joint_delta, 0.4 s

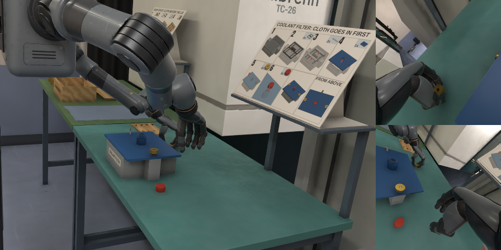R joints 35 83 -72 131 29 -34 49, 458 -182 967, 0 -1 -100, 82 58 0, 36, tips 17 21 124, 26 72 124, 6 73 125, -15 73 121. L joints 29 48 -62 84 28 -30 41, 594 214 817, 0 -1 -100, -94 33 -1, 21, tips 16 -28 123, 25 -66 125, 6 -66 125, -14 -60 121. Torso joints 786. Base. Camera -104 -1200 1366, 46 84 -28, 89 -45 10

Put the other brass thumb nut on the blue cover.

R499500500501499500501501t500500500i500500500m500500500r500500500 L500516505528504486503485t503481494i499512496m500507498r500500500 B500500500
